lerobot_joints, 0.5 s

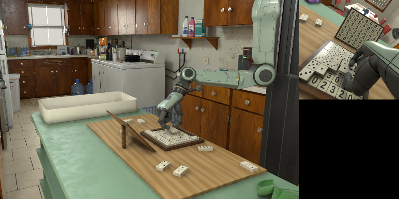R joints 13 -10 105 26 -67 -31, 485 17 49, -5 15 -99, 96 29 0, 11, tips 23 35 129, 24 75 131, 8 54 75, -13 51 67. Torso joints 823. Camera 816 1125 446, -20 -95 -22, -98 21 0
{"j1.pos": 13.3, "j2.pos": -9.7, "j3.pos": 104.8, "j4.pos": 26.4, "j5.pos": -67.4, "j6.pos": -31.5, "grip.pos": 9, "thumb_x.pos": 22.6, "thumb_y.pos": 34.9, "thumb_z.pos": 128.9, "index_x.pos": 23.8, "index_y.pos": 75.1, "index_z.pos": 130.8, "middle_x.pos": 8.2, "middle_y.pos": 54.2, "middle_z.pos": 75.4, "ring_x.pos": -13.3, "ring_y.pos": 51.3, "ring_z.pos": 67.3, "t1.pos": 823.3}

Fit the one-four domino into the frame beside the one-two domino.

{"j1.pos": 14.0, "j2.pos": -9.2, "j3.pos": 104.1, "j4.pos": 27.3, "j5.pos": -68.6, "j6.pos": -32.1, "grip.pos": 0, "thumb_x.pos": 23.2, "thumb_y.pos": 38.5, "thumb_z.pos": 126.7, "index_x.pos": 24.7, "index_y.pos": 70.2, "index_z.pos": 128.7, "middle_x.pos": 8.3, "middle_y.pos": 53.4, "middle_z.pos": 76.0, "ring_x.pos": -13.3, "ring_y.pos": 50.5, "ring_z.pos": 67.8, "t1.pos": 823.3}
